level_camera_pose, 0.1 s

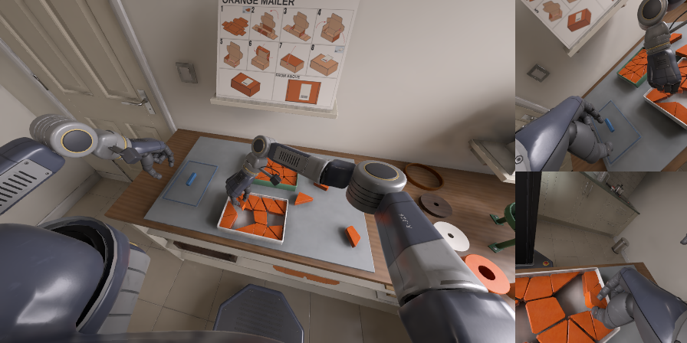R -64 570 330, 0 100 0, -85 0 -53, 4, tips 15 33 124, 16 57 126, 6 45 62, -10 43 56, -22 42 51. L -289 405 348, 0 100 0, -39 0 -92, 22, tips 15 -21 125, 15 -73 126, 6 -43 74, -10 -40 66, -21 -39 60. Base. Head 13 50. Camera 668, 0 77 64, 100 0 0
R484642333500600500415500447004t500500500i500500500m500500500r500500500l500500500 L428601337500600500461500408022t500500500i500500500m500500500r500500500l500500500 B500500500 E500500

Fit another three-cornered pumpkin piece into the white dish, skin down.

R479643334500600500422501437000t501512496i502488496
